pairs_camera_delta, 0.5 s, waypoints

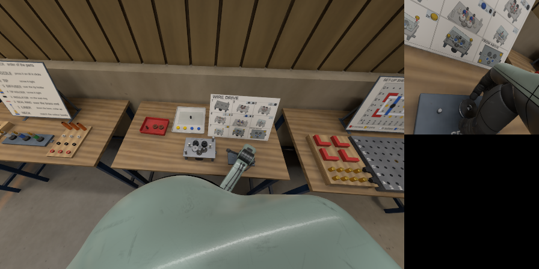R 278 151 929, 0 55 83, 61 -66 44, 27, tips 20 24 148, 20 88 150, 8 52 90, -13 48 80. Base. Head -26 56. Camera 888, 0 -56 -83

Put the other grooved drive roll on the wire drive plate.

position x=+0 y=+0 z=+1 rotation rx=-0.1 ry=-0.1 rz=+0.0 grip=-5 thumb thumb_x=-1 thumb_y=+2 thumb_z=+0 index index_x=+1 index_y=-8 index_z=+0 middle middle_x=+0 middle_y=+0 middle_z=-1 ring ring_x=+0 ring_y=+0 ring_z=+0 | head pan=+0.2 tilt=+0.0
